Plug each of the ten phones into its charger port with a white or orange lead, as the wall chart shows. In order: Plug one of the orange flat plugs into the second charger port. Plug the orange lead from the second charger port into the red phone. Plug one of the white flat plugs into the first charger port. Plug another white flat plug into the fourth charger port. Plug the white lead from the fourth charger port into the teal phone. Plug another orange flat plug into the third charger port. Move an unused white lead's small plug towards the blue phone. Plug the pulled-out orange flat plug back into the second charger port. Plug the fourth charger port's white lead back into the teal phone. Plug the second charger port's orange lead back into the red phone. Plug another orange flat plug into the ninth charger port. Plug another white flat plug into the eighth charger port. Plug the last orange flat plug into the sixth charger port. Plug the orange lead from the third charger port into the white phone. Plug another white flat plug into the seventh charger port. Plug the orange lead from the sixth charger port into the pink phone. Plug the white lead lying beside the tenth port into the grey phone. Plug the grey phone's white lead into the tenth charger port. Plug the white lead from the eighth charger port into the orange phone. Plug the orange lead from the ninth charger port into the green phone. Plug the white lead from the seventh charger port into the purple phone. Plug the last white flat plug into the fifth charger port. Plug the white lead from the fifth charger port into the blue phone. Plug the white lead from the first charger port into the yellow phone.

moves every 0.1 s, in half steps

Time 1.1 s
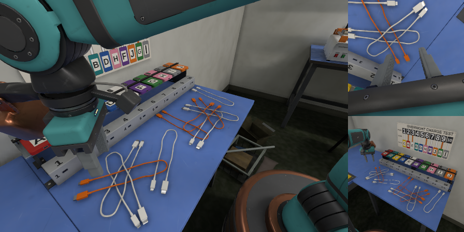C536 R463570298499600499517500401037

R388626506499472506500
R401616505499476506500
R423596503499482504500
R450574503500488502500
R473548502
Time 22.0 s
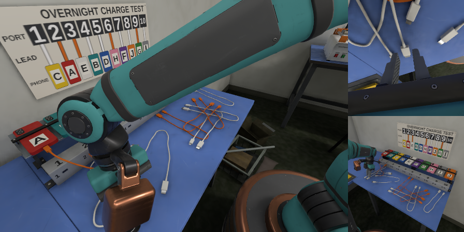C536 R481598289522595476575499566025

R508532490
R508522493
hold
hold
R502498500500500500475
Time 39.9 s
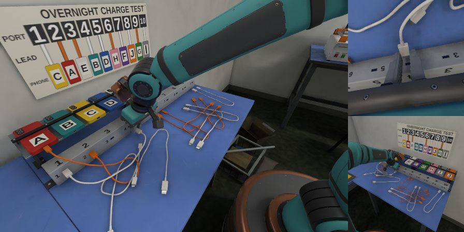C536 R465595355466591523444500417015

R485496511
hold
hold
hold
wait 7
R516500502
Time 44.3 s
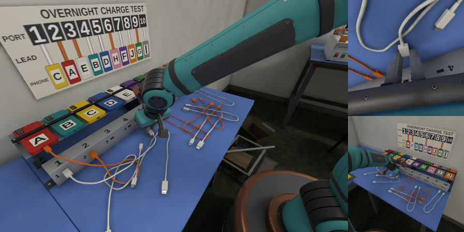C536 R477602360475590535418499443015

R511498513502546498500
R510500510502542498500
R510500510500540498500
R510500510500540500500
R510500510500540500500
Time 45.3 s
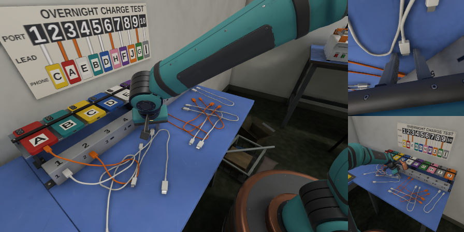C536 R480603363493590543401500483028

hold
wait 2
R502496492496500499500
R503496484494500499500
R505498479490500498500
R505498477488500497500
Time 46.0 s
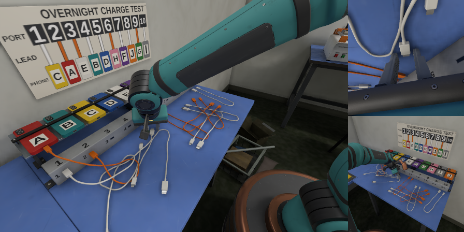C536 R480603362493591540401500483028

R504500482
hold
hold
hold
hold
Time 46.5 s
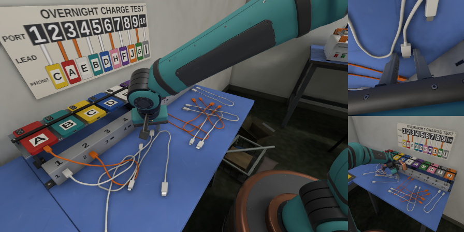C536 R480603360494593537401500484028

R502498498
R501498496498504502496
R502498490496512501500
R502498484494518501500
R501498478492524498500
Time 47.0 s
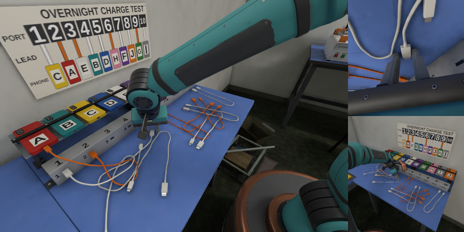C536 R480603359495593535401500488024

R501498478492524498500
R500498484
hold
hold
R502498498498500500476
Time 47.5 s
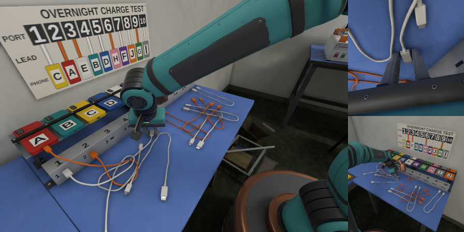C536 R480603356500595533400500498024

hold
R502498500500500500500
hold
hold
hold
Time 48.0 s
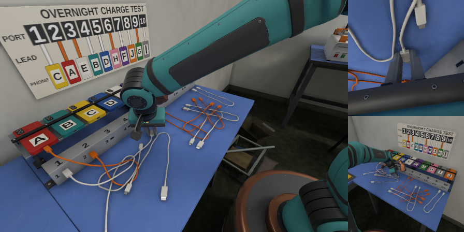C536 R480603356500595532400500498015

R500478498
R498458498500496500500
R491440496502474500500
R481436492502448500500
R470448487503418503500
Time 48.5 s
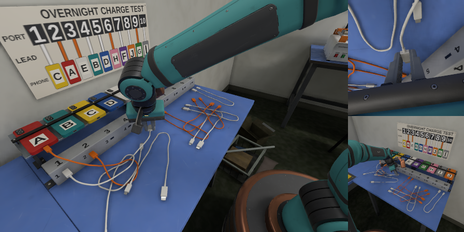C536 R479595356495594533401501484015

R463466482503398503500
R460482479503390503500
R460492479505392503500
R462504485503410505500
R466516495503434505500
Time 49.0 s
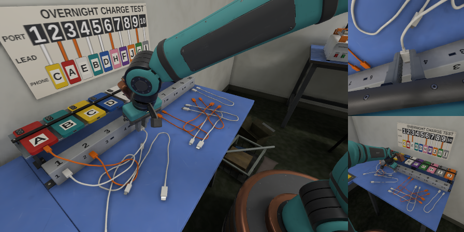C536 R471593352475594525432501427015

R468520505501460504500
R468516513
R477508513
R486502509
hold
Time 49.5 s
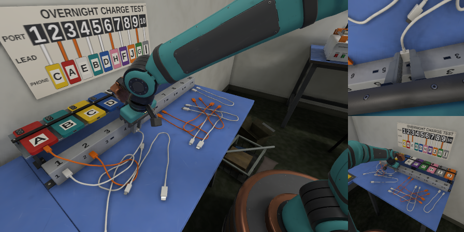C536 R466596354471593521442500419015

hold
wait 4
R500498500500500498500
R497496503503500497500
R493496505
R490496508
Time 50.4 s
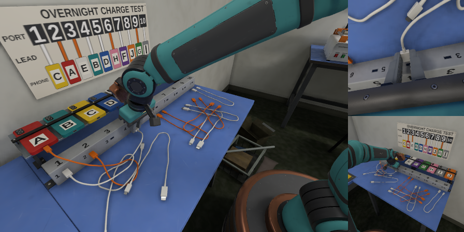C536 R465596355472593522442502419015

R488496508
R490496510
R490496508
R488498510
R488498510502502500500
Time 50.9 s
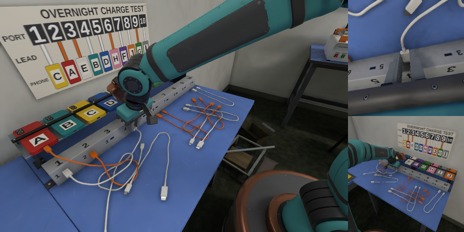C536 R464595356473594522442502419015

R488498510
hold
R493498505502500502500
R497498503
hold
hold
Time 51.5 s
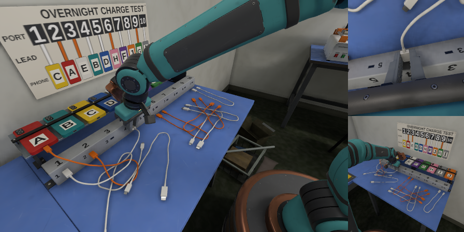C536 R462595357473594522441502419015

R498498502502500502510
R500498502502500502506
R502498500
R505494497
R505480495
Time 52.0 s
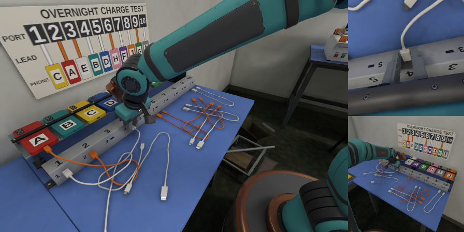C536 R462595357472593523441502419021

R506466493500504500500
R518458485495522495500
R530460474488542489500
R546476459481566484500
R555490447475582482500
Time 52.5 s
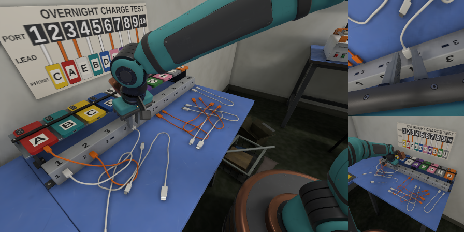C536 R467590353482596522425501433021

R561504438471592483500
R562510434469594485500
R557512439470588489500
R549514447473576492500
R535518461480556496500
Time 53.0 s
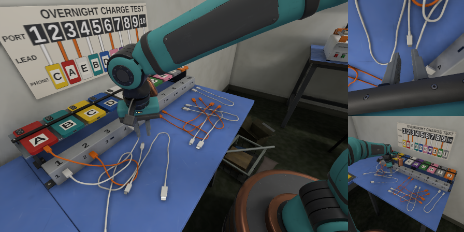C536 R477592342498600509401500484021

R522522474486536497500
R511518486
R506512493
hold
hold
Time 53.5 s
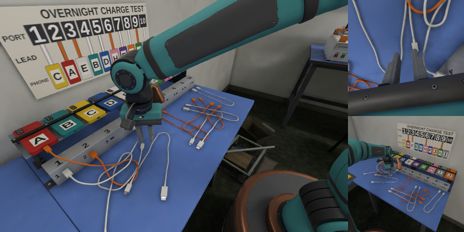C536 R479595340500600504400500495021

hold
R502514500
R500528500500502500500
R485536501
R471534500
R469532499
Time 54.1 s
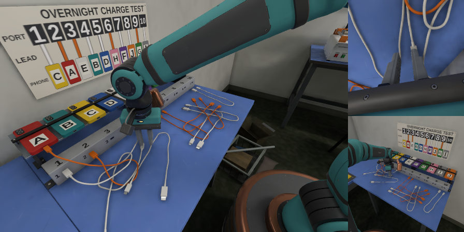C536 R477599340500600504400500496021

R476530499
R488522499
hold
hold
R500500498500500500479
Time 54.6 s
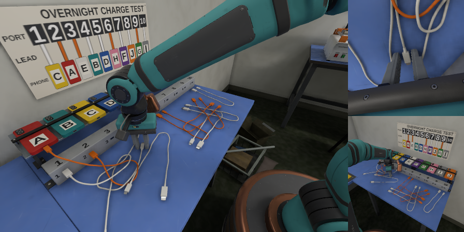C536 R474604340500600504400500496021

hold
hold
hold
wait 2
R518490500
R533476501
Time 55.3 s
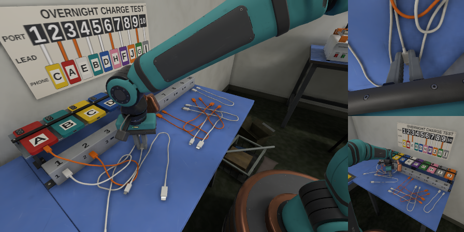C536 R474604340500600504400500496011

R529446498500496500500
R508416493502488500500
R455404482500462500500
R407406467500436500500
R366418456498412500500
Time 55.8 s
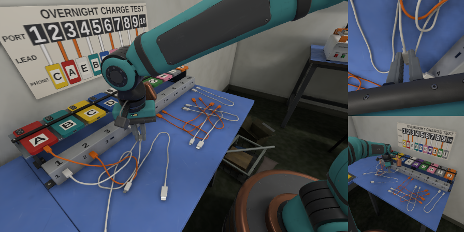C536 R472591338499600504402500482011

R347426450498402500500
R345434449498400502500
R353442451498406502500
R377464462498422502500
R403486476500444502500
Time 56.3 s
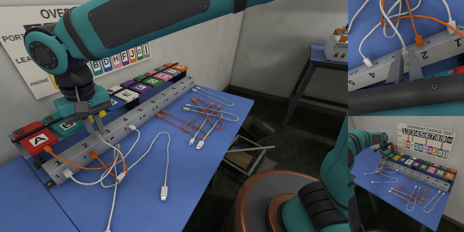C536 R444579329498600503431501428011

R429502497500466502500
R451506510
R470504514
hold
hold
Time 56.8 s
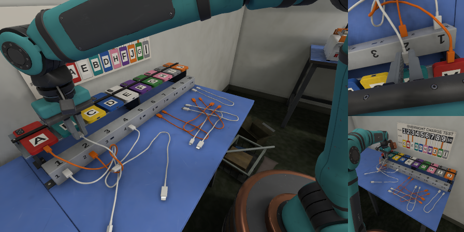C536 R434580330497600502442500419011

hold
hold
hold
hold
R498496500
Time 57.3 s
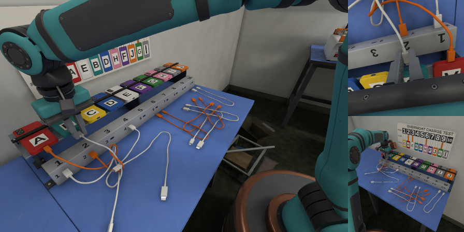C536 R434580330497600502442500419011

R493496503
R491496504
R489498506
R488498508
R488496508
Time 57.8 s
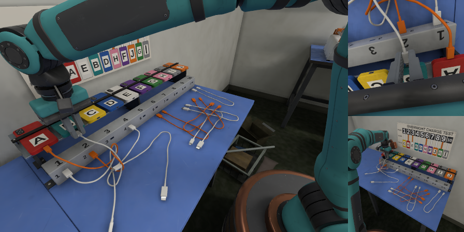C536 R432579331497600502442500419011

R488498510
R488498510
R488498510
hold
hold
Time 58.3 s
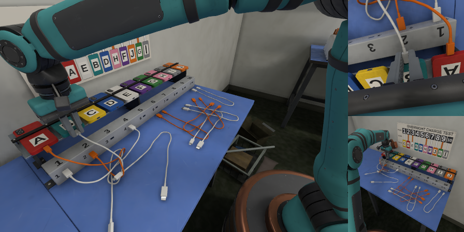C536 R431579332498600502442500419011

hold
hold
hold
hold
hold
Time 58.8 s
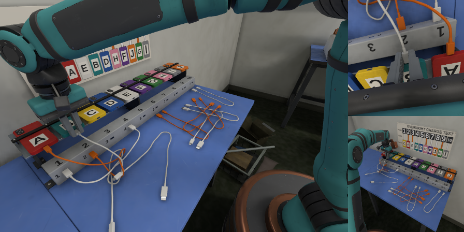C536 R431579332498600502442500419011

hold
hold
hold
hold
hold
